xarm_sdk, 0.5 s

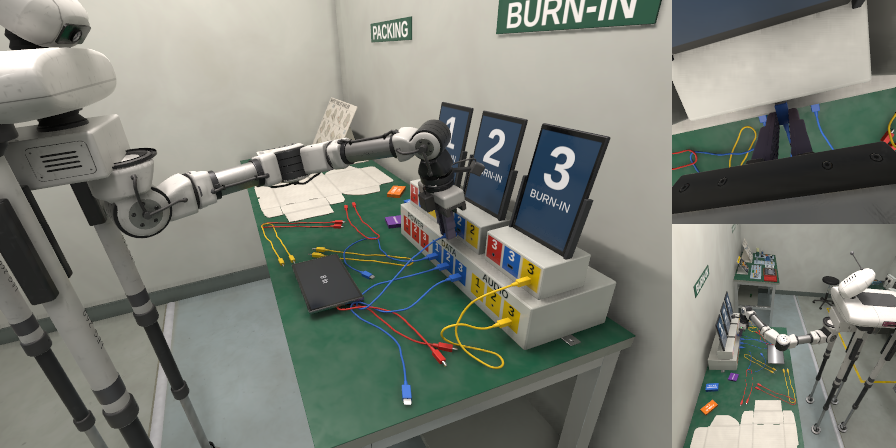R 877 -135 132, 22 0 -98, 0 -100 0, 14. Base. Camera 456 -784 546, 22 87 -45, 95 -29 -10
arm.set_servo_cartesian([876.9, -135.4, 131.7, -179.8, -12.5, 0.1])
arm.set_gripper_position(106)
base.move(0.0, 0.0, 0.0)

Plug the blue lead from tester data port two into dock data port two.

arm.set_servo_cartesian([873.8, -135.7, 141.0, -179.8, -12.5, 0.1])
arm.set_gripper_position(0)
base.move(-0.1, 0.0, 0.0)
